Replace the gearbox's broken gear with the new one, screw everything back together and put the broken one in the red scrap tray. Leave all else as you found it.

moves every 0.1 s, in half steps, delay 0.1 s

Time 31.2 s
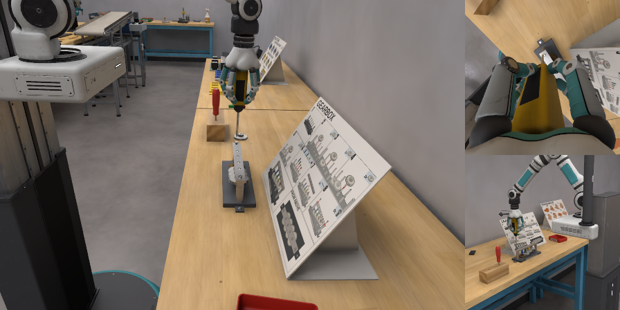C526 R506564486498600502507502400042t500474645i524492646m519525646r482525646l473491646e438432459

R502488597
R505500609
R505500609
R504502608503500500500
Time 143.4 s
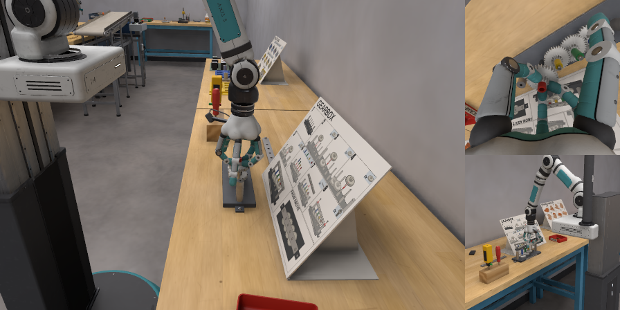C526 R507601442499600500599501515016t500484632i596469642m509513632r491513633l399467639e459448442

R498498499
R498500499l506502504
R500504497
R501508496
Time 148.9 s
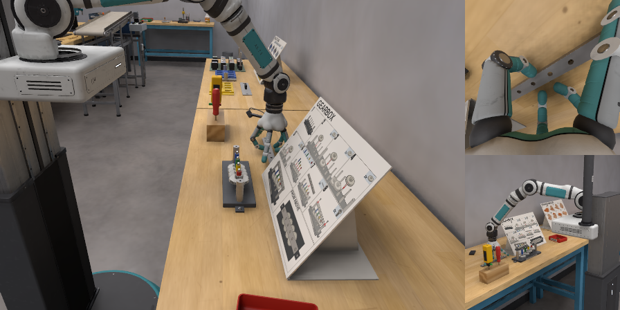C526 R537623512500600499600500504040t500472633i613463629m517522633r483522633l387463629e470488480

R498508499
hold
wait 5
Rt500504500m498497500r502497500
Rt500505500m497496500r503496500
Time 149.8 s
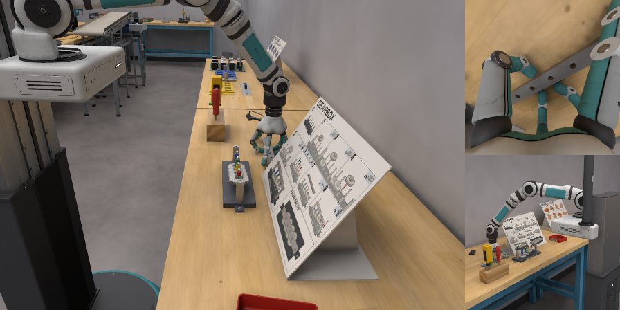C526 R537625512500600500600500504040t500472633i613463629m516522632r483522633l387463629e471491481

Rt500505500m497496500r503496500
R498498496t500504500m497496500r503496500
Rt500504500m497496500r503496500
Rt500499500m497496500r503496500
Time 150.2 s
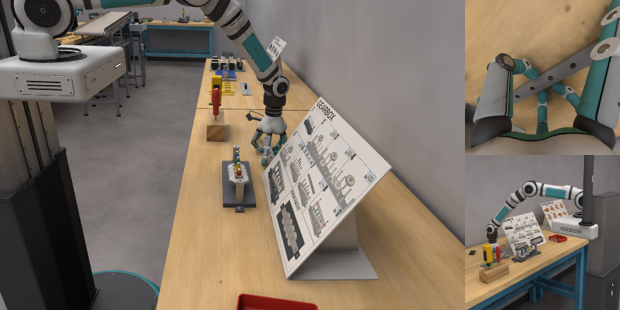C526 R537625512500600500600500504030t500477633i613463629m514518633r486518633l387463629e471491480

Rt500501499m499499499r501499499
Rt500504497i498501502m498498497r502497497l502501502
Rt500508495i495502505m498496496r502496496l506502505
Ri494502505l507502506
R498486499i494502505m498495497r503495496l506502505
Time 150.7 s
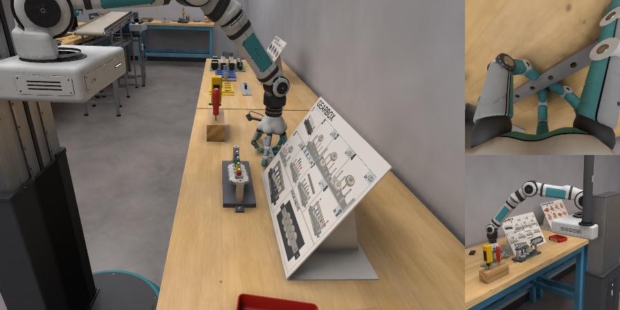C526 R537625512500600500600500504026t500478632i611464631m511517632r488517632l389464631e471491480

R498470499i494502505l506502505
R494446495i494502505m498494497r502494497l506502505
R486422492i494502505l506502504
R472412480
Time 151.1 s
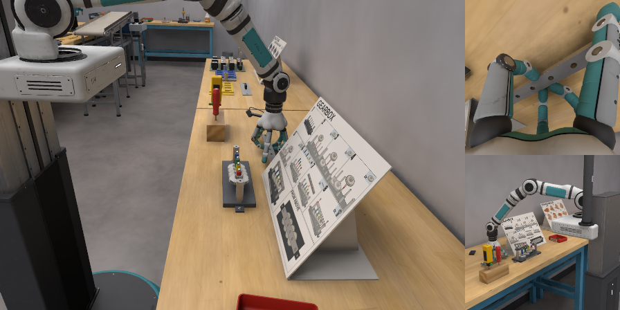C526 R536619512500600500600500504026t500479632i604466637m511517632r489517632l397467637e470485480

R452422467
R439442449r501494496l504501503
R431462432m499494496l506502503
R435472418l504501502
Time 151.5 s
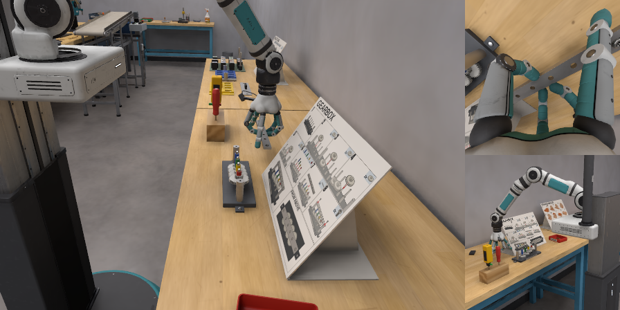C526 R528604505501600500600499504025t500479632i600468640m511517632r489517633l401468641e464466476

R444474407l501500500
R455474400l502501501
R461476398
R467476397
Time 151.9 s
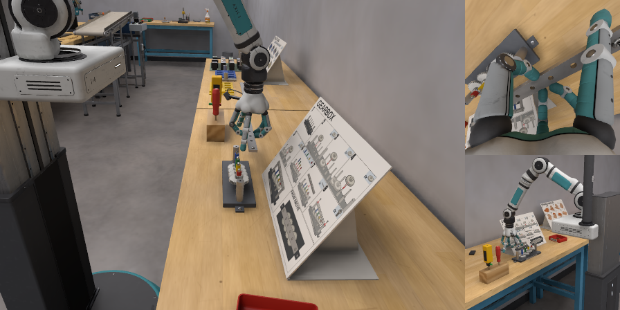C526 R516598486500600500600500504025t500479632i600468640m511517632r489517632l406469643e459453466

R468476395m499493496r500493496l503501501
R472488401
R475508413
R481526437
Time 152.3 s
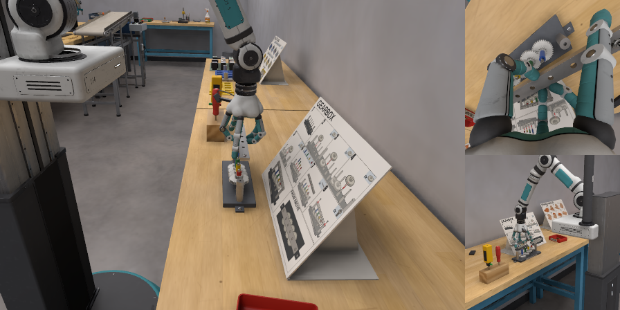C526 R509594464500600500600500504025t500478632i600468640m511517632r489517632l410471645e455445454

R489538466
R496532486500500500500
hold
R498500499t500506497m500493497l501500500
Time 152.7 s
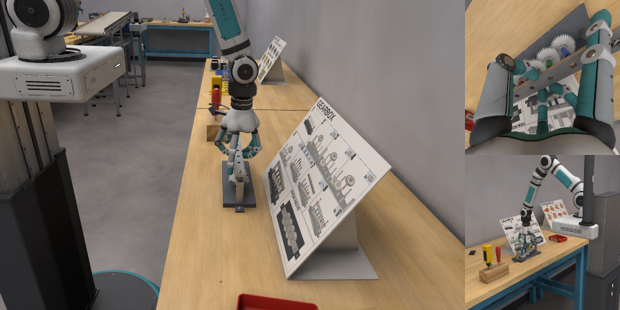C526 R507601455500600500600500504025t500478632i600468640m511517632r489516632l410471645e459449450

hold
hold
R498500499
R500504500498498496500
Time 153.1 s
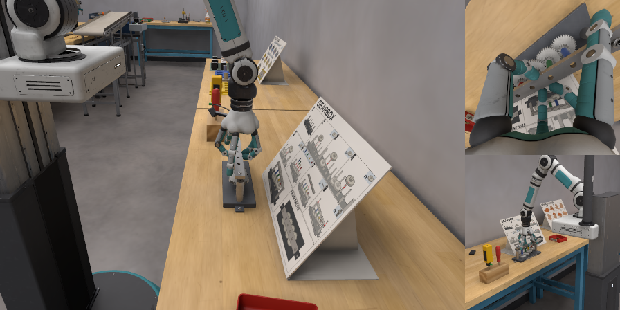C526 R507602455500600500600500504025t500478632i600468640m511516633r488516632l411471645e459449450

R500506500
R498508499500498497500t500507496m501493496r499493497
R498510496500500497500
R497510498
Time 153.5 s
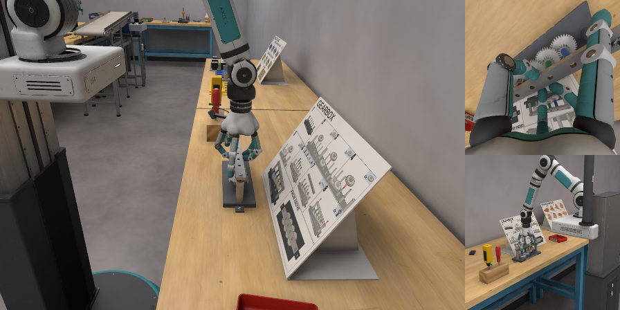C526 R507603456502600499600498505025t500478633i600468640m511516633r488516632l411471645e460450451

R498508499
R498504499
hold
hold
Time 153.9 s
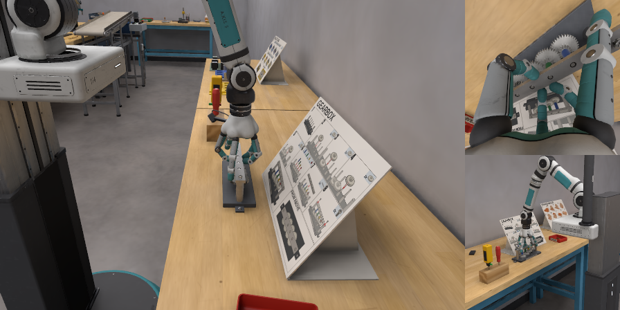C526 R507606456503600499600497505026t500478633i600468640m512516632r488516632l411471645e461451451

R497500498t500504498m500496498r500496498
Rt500501500m500499500r500499500
Rt500499500m500501500r500501500
Rm501501500r499501500
Rt500499500m501501500
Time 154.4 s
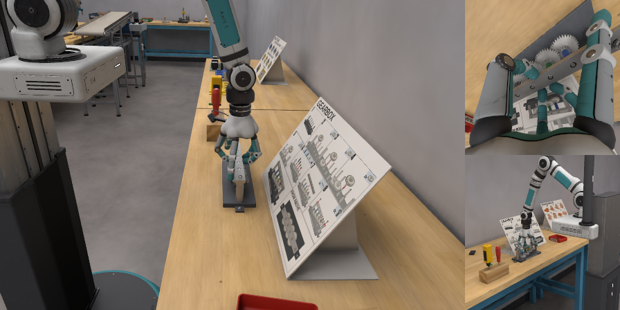C526 R507606456503600499600497505027t500477633i600468640m512517632r488517632l411471645e461451451

R498494499t500498500m502501500r498501500
R498476499t500495500i502499499m504505500r496505500l497499499
R496456502t500495499i507498495r496506500l489496494
R485450519500502500500t500497499i509497493r497504500l487496492
R472454539500506500500r499502500l485495490
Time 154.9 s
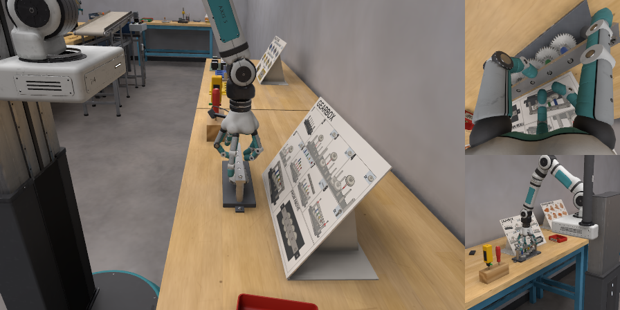C526 R507601456503600499600497505037t500472633i601467639m515520632r484520632l408470643e458448451

R459468564500510500500t500501500i504499497l487496491
R448484581502512501500i504499496l490497493
R443494590502514501500i504499496
R443498590502514501500i504498496l497499497
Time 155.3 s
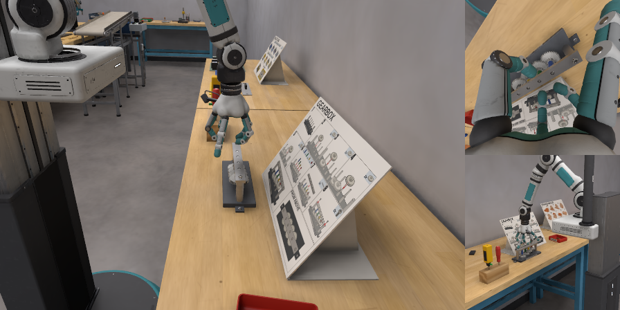C526 R499594469503600499600497499040t500472632i608465634m516522632r483522632l391465632e451442458

R442498589502516501500i503499497
R442496589502516501500
R442496589503516500500i501500499
R442498589503518500500
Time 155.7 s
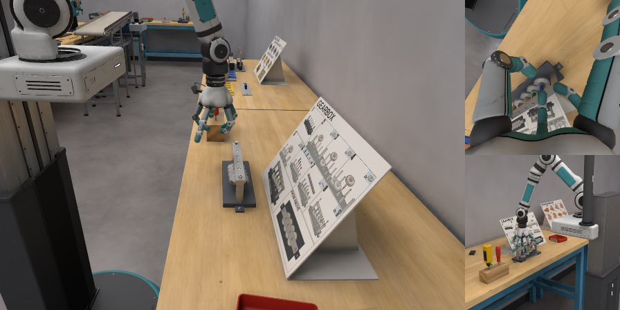C526 R487594489502600498599498487040t500472632i612464630m516522632r483522632l388464630e445440469

R442498589502518501500
R443498590503518502500
R443498590503518502500
R443498590502518501500
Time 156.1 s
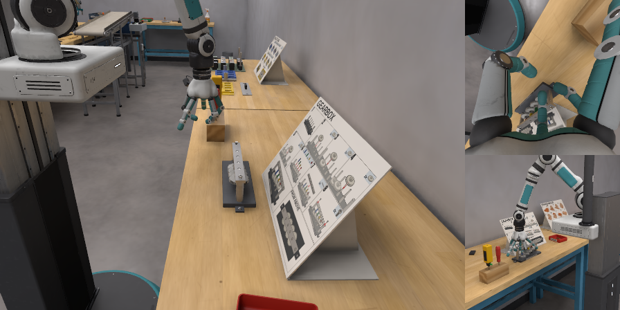C526 R475594509502600499596498474040t500472632i612464629m516522632r483522632l388464629e438440480

R442498589502518501500
R443496590502518501500
R442496589502518501500
R442498589502516501500
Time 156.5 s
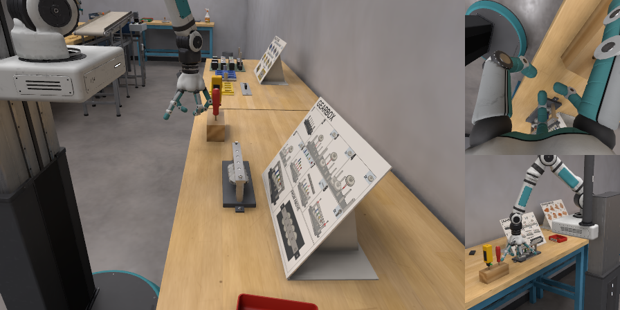C526 R463594529501600499592498461040t500472632i612464629m516522632r483522632l388464629e430442490

R443498590503516502500
R443498590503514502500
R445496589502512501500
R445496584502512501500
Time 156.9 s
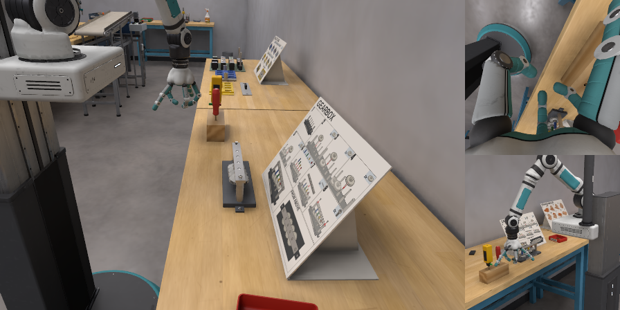C526 R450594549500600499586500450040t500472632i612464629m516522632r483522632l388464629e423446500

R454498571502510501500
R466498552502506501500
R483496528
R493498505
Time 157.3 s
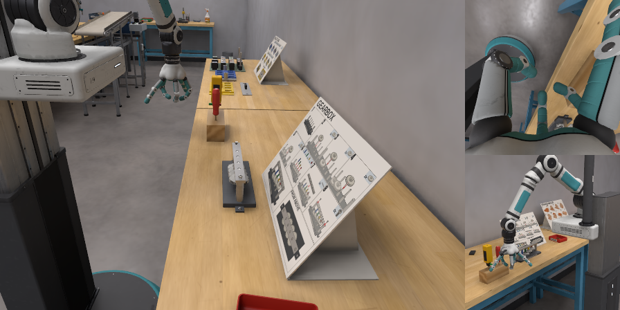C526 R440593565500600499583500444040t500472632i612464629m516522632r483522632l388464629e417450506

hold
R500498497
hold
hold
hold
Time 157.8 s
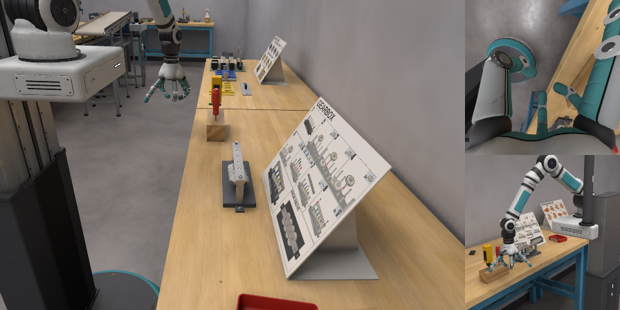C526 R440593566499600500583500444040t500472632i612464629m516522632r483522632l388464629e417450507

R501500498
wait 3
Rt500497502i499500501m501502502r499502502l501500501
Rt500484511i493502506m509513511r491513511l507502506
Rt500463517i483505513m522531517r478531517l517505513
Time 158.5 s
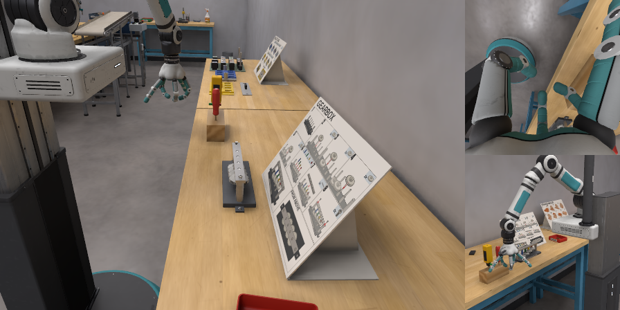C526 R440594566499600500583500444042t500471634i612464630m517523634r483523634l388464630e417450507

Rt500453512i477508515m531543512r469543512l523508515
Rt500456503i480507512m527538503r473538503l520507512
Rt500472497i487504506
hold
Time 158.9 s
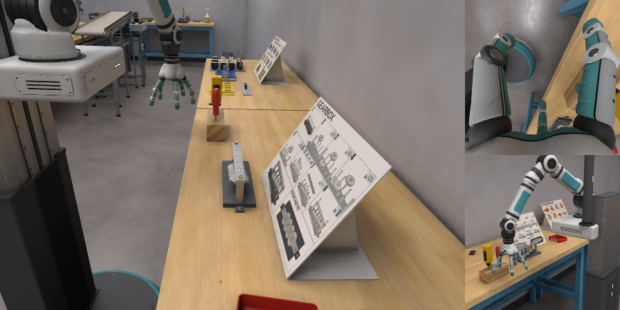C526 R440594566499600500583500444157t500414648i588472646m551570648r449570648l412472646e417450507

hold
Rt500499500m501501499
R511502499501502498500l501500500
R533510503501504498500
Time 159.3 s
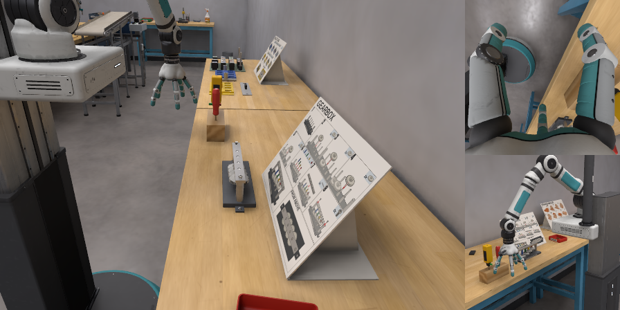C526 R440594566500600500583500444158t500410646i585472646m552573647r448573647l414472647e417450507

R546512503500504500500
R546510503
R537504502501502498500
R526500500
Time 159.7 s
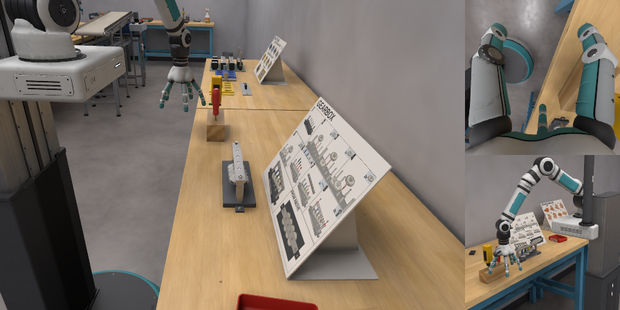C526 R450596567500600500581500442158t500410647i585472646m553573647r448573647l415472647e422454508

R517498498
R517498498
R514498498
hold
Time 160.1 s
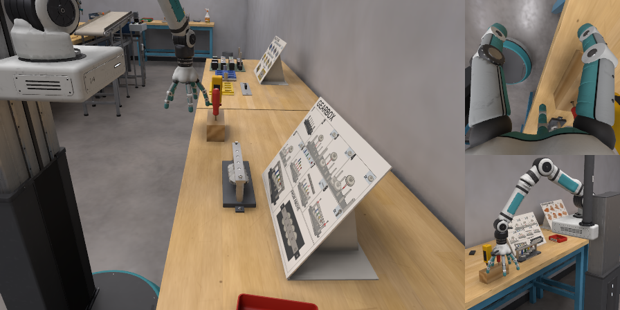C526 R454596567500600501581500441158t500410647i585472646m550570648r448573647l415472647e424455508

Rm503503499
Rm501501500
hold
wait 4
R481494498t500504500i496502500m498497500r502497500l503501500
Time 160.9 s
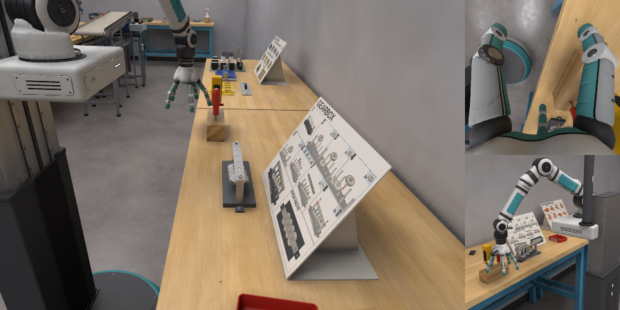C526 R454596567500600501581500441158t500410647i585472646m553573647r448573647l415472647e425455508

R467488497t500507500i493503500m496494500r504494500l507502500
R473470496500506500500t500510500i491503500m494492500r505492500l509503500
R487452497500512500500t500510500i490503500m494492499r505492499l510503500
R496436499500518500500t500509500i490503500m494492499r506492499l510503500
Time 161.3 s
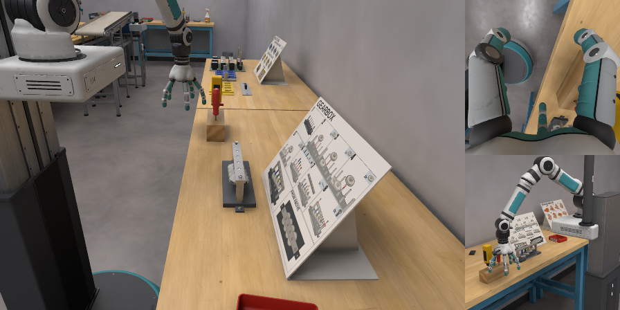C526 R450594567501600501580500440149t500417647i578475647m549567647r452567647l421475647e422452507

R498426499500524500500t500506500i490503500m494492500r506492500l510503500
R498424499499526502500t500505500i490503500m494492500r506492500l510503500
R500428497499526502500t500505500i489503500m494491500r506491500l511504500
R501434498500528500500t500507500i489504500m493491500r507491500l511504500
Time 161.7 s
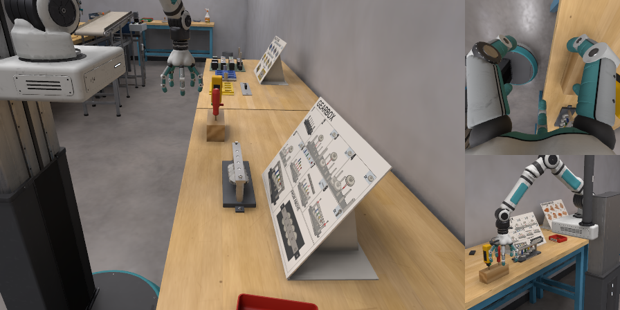C526 R449579567500600501569500428126t500427647i566479647m541557647r459557647l434478647e419444500

R504436498500528500500t500508500i489504500m493491500r507491500l511504500
R510438497500528500500t500508500i489504500m493491500r507491500l510503500
R520442498498528499500t500508500i489504500m493491500r507490500l511503500
R532452498498528499500t500509500i495501500m494491500r506491500l510503500
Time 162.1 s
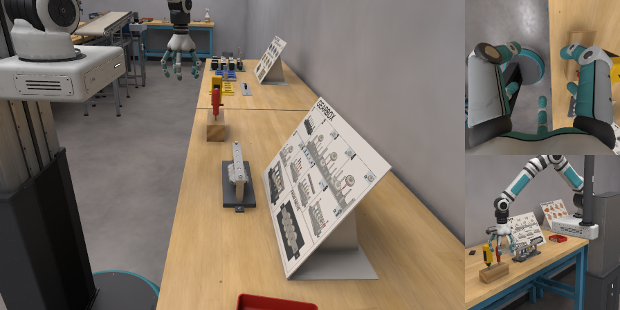C526 R451565567500600501553500415102t500436647i553483647m533546647r467546647l446483647e416438494

R542462498500526500500t500509500i495501500m497496500r503496500l505502500
R552478498500526500500t500509500i496501500m498497500r502497500l504501500
R560492499500528500500t500505500m499498500
R564506497500528500500t500506500
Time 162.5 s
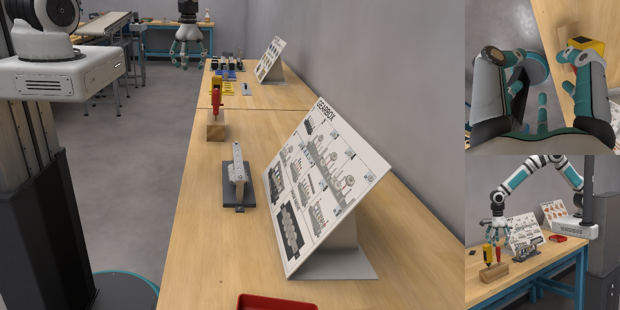C526 R460557567501600500534500406083t500447647i546485647m528539647r472539647l455485647e419438492

R567514497500526500500t500503499i497501499m498497499r502497499l503501499
R568516498500524500500t500506498i492503498m495493498r505493498l508503498
R565514498500524500500t500501500i499500500m500499500r500499500l500501500
R554510497501518498500t500501501i502499501m501502501r499502501l497499501
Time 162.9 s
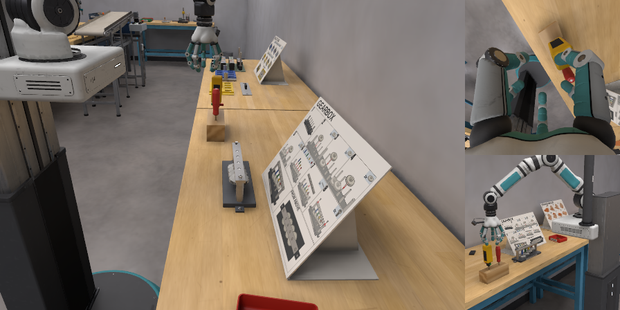C526 R474560567500600500515500401074t500453646i541486646m526535646r474535646l459486646e426443495

R538506497501510498500t500500501i504499501
R517502498l498499500
R504500498500502500500m501501500
hold
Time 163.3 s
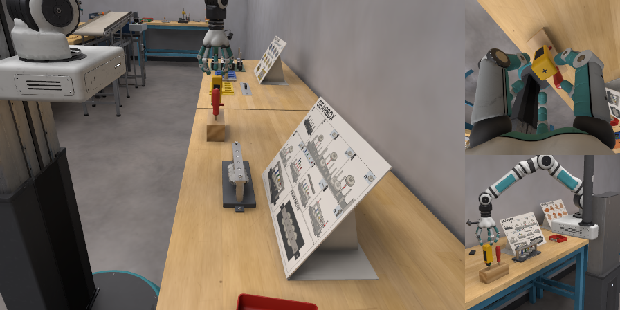C526 R483562567500600500506500400075t500454647i543486647m526537647r474537647l456486647e431447496

hold
R498524499
R498554499501498498500
R500578497
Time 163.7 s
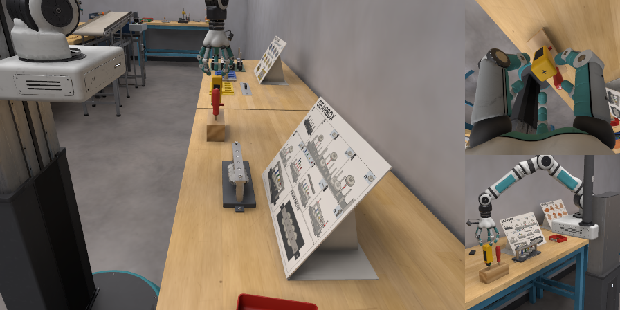C526 R483564567500600500505500400076t500454647i543486647m527537647r473537647l456486647e432448497

R501584498501498498500
R500580497
R500566497
R500546497
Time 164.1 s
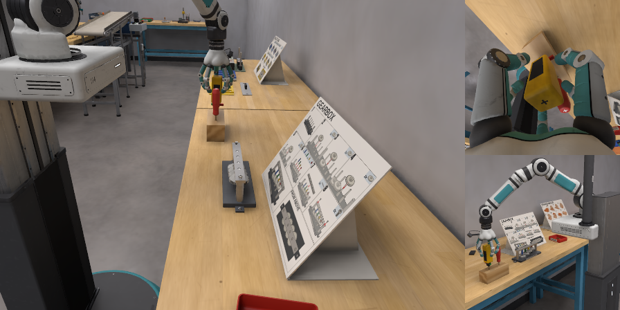C526 R484583568500600500506500400076t500454647i543486647m527537647r473537647l456486647e436458503

R498530499
R497514498
hold
hold
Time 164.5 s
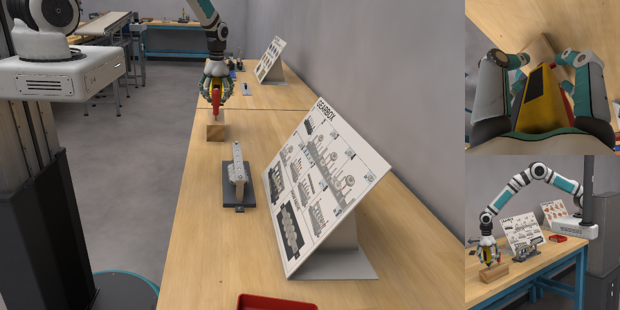C526 R484589568501600500506500400076t500454647i543486647m527537647r473537647l456486647e437461504

Rt500503500i498500500m499498500r501498500l502501500
R498498499t500506500i495501500m497496500r503495500l505502500
Rm497496500
Rt500506500i495502500m497496500r503495500l505501500
Rt500506500i495502500m497496500r503495500l505501500
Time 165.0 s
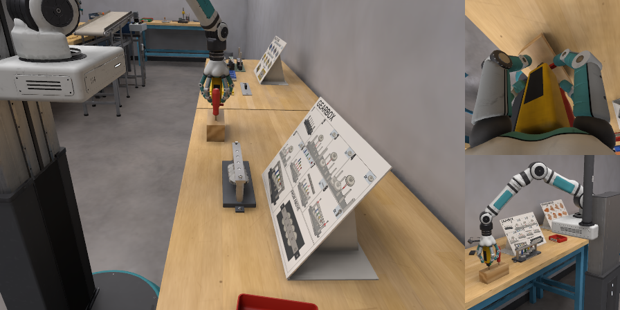C526 R484589568501600500506500400067t500459647i540487647m525534647r476533647l460487647e437461504

Rt500506500i495502500m497496500r503496500l505501500
Rt500506500i495502500m497496500r504496500l505502500
Rt500506500i495502500m497496500r504496500l505502500
Rt500506500i495502500m497496500r504495500l505502500
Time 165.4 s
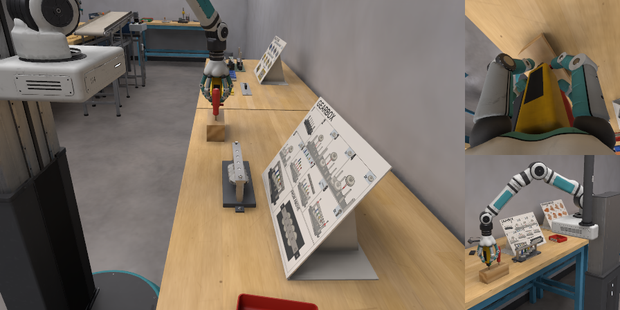C526 R484589568501600500506500400055t500466647i534489647m522530647r479529647l466488647e437461504

Rt500506500i495502500m499499500r500500499l505502500
Rt500506500i495501500r500500499l505502500
Rt500504499i495501500l505502500
Rt500500499i498501500l505501500
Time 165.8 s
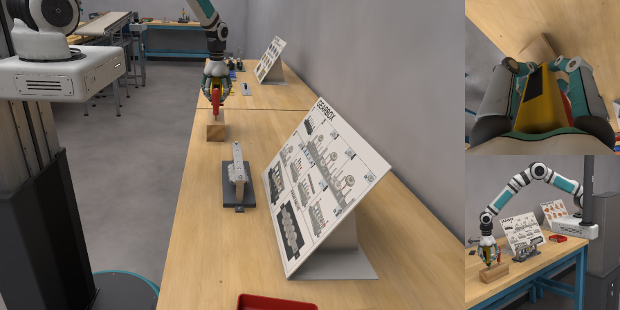C526 R484589568501600500506500400049t500473647i529491647m521528647r480528647l471491647e437461504

Rt500506497i493502497m495493497r504493497l507502497
Rt500518492i478507489m485479489r514480490l521506489
Rt500527484i465511477m478469478r521470479l533511477
R498492496t500530482i462511473m476466475r523468476l537512473
R498468496i464510474m477467475
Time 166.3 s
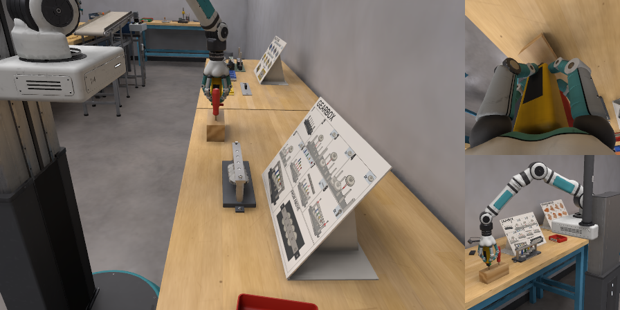C526 R484590568501600500506500400044t500475646i526493646m519527646r482526646l474492646e437461504

R498440499
R498414499i464509475
R502402494m478467476l537511474
R522418479
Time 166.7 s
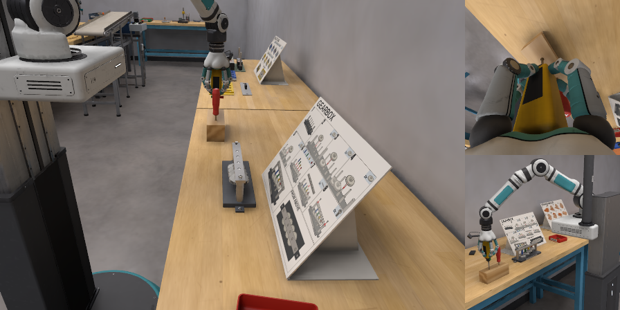C526 R484579568501600501506501400043t500476646i525493646m518527646r482526646l474492646e435455501

R544444461
R565468444
R575482432
R569488417t500528483i464508475r521469477
